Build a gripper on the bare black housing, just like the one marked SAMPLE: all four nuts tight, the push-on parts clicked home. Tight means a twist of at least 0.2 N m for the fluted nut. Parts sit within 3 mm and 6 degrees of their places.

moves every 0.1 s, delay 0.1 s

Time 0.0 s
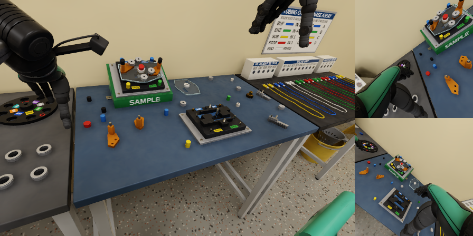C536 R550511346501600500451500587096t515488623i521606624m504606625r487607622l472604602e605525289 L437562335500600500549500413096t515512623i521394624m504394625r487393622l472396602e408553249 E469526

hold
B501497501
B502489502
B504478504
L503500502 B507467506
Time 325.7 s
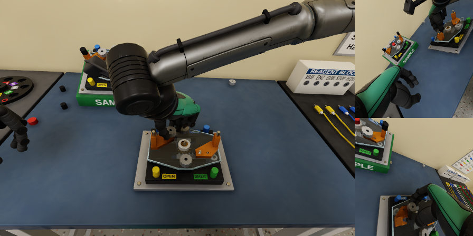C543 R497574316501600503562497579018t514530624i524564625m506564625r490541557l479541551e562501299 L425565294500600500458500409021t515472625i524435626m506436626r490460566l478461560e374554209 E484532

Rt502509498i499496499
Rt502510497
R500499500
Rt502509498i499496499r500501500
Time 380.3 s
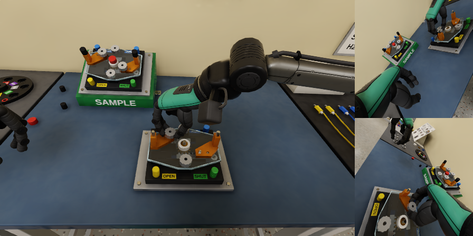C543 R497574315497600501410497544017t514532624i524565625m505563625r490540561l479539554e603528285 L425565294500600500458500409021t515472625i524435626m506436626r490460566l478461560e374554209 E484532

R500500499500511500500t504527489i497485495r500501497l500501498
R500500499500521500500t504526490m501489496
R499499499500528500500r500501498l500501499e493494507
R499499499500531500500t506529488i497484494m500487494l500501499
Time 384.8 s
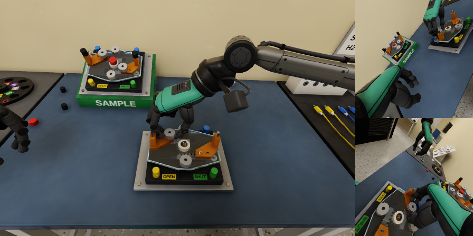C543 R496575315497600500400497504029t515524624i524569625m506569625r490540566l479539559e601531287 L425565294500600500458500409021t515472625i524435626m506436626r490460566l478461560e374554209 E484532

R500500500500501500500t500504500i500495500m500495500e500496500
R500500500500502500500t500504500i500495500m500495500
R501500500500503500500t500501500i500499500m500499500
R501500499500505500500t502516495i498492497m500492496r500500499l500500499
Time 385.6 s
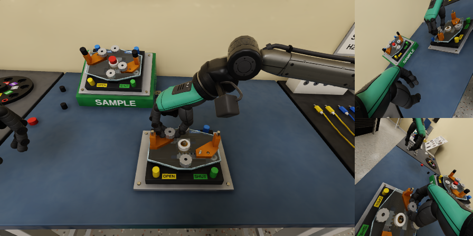C543 R496575315497600500403497525016t514531623i525563625m505563625r490540563l479539557e602529286 L425565294500600500458500409021t515472625i524435626m506436626r490460566l478461560e374554209 E484532

R499499499500523500500l500500498
R500499500500524500500t508537482i494480492m501480491r500500497l500500498
R500499500500524500500t510533484i495483493m501482491l500500498
R500499500501522500500t512530488i495486495m501484493r500501497l500501498e494494505
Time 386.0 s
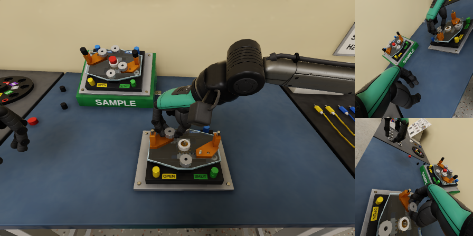C543 R496575315497600501416497555015t509532623i525561625m505564625r490540560l479540554e603528285 L425565294500600500458500409021t515472625i524435626m506436626r490460566l478461560e374554209 E484532

R500499500501514500500t514526490i496488496m500485494l500501498
R500499500500506500500t515524491i496489496
Rt515522492i497489496m499486494r499501498l500501499
Rt515521493i497490496m499487494
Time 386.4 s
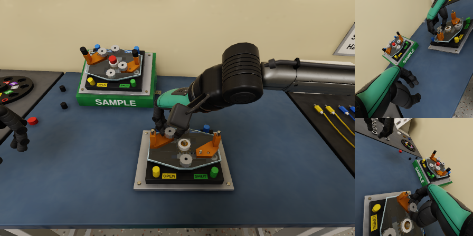C543 R496574315497600502426497567017t509531623i525562625m507564626r490541557l479541552e601526287 L425565294500600500458500409021t515472625i524435626m506436626r490460566l478461560e374554209 E484532

Rt511516496i498492498m499490496r500501499
R501499500500499500500t502506499i499497499m500496499r500500501
R501499500500497500500t498500499i500501500m500501500r501499501l500499500
R501500500500495500500t498500499
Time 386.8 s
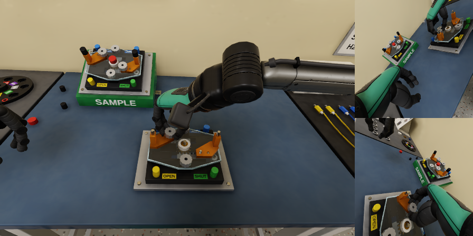C543 R496574315497600502425497566019t510529624i525562625m506565626r490542557l478541551e601526287 L425565294500600500458500409021t515472625i524435626m506436626r490460566l478461560e374554209 E484532

R501500500500493500500t499499500i500502500m500502500
R501500500500487500500t500499500i500502500m500502500
R501500500500480499500t501495500i500505500m500505500r500500501l501500501
R501500500500468499500t503496501i499506500r500498503l501499503
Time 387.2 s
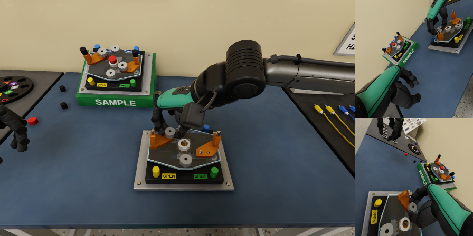C543 R497574315497600501416497555023t509528623i525565625m506568626r491541557l478540551e602527286 L425565294500600500458500409021t515472625i524435626m506436626r490460566l478461560e374554209 E484532

R501500501499458500500t504497501i499503500m500501499r499499506
R500499501499461501500t504499501r499500504l500499505
R500499501500478501500r499500503
Rr500500502l500500503
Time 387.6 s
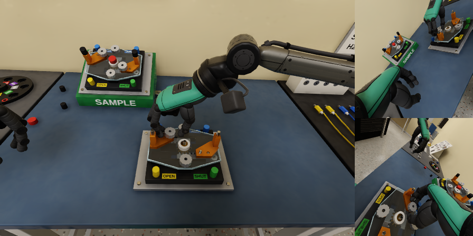C543 R497574315497600500400497508030t514524624i524569625m506570625r490540562l479539556e602529286 L425565294500600500458500409021t515472625i524435626m506436626r490460566l478461560e374554209 E484532

R500500499r500500502l500500502
Rr500500502
Rt501506500i500495500m500495500r500501502l500500502
hold
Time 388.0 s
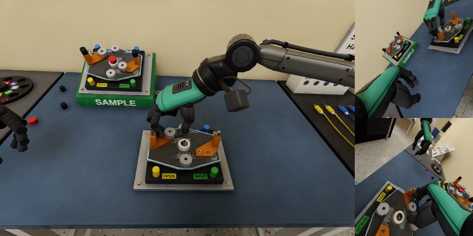C543 R497574315497600500400497506030t514524625i524569625m506569625r490540565l478539558e601529287 L425565294500600500458500409021t515472625i524435626m506436626r490460566l478461560e374554209 E484532

Rt501506500i500495500m500495500
R500500500500501500500t500505500i499500500m500498500
R501500500500502500500t501514496i499493498m500494498r500500499l501500499
R501500500500503500500t503530487i498484494m499486493r500500497l501500497
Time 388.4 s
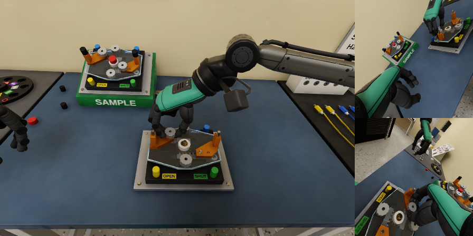C543 R497574315497600500400497507021t515529625i524566626m506565626r490541566l478539560e601529287 L425565294500600500458500409021t515472625i524435626m506436626r490460566l478461560e374554209 E484532

R500500499500508500500t506541478i497477491m499479489
R499499499500517500500t506538480i496479492m499480490r500500497l501500497e504494496
R500499499500525500500t508540479i496478492m498478490r500500497l501500498
R500498500500528500500i496479492l500500498
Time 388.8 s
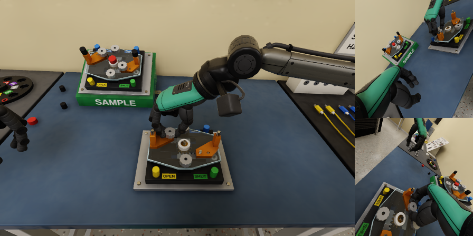C543 R497574315497600500403497523017t511532623i524563625m507565625r490540563l479539556e602528286 L425565294500600500458500409021t515472625i524435626m506436626r490460566l478461560e374554209 E484532

R500499500500529500500t511537481i496480492m500480490r500500497l500500498
R499499499500529500500t511532485i494481493m503487494l500500498
R498499498500529500500t512526489i494483494m502493497r500501497l500501498
R498499496500528500500t513522492i496484495m500495498l500501498e489493509
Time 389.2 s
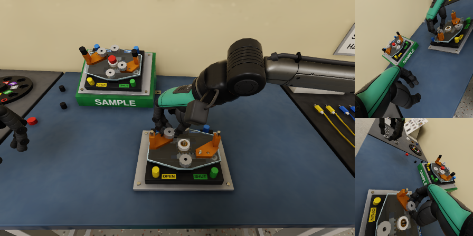C543 R497574316497600501420497560010t508536622i525565626m506558623r490540559l479539554e603527285 L425565294500600500458500409021t515472625i524435626m506436626r490460566l478461560e374554209 E484532

R497498495501523500500t513519493i497485495m500498499r500501498l500501498
R497498496501513500500t515516494i497486495m501500500
Rt515513495m500501500r499501498l500501499
Rt516512496i498485495
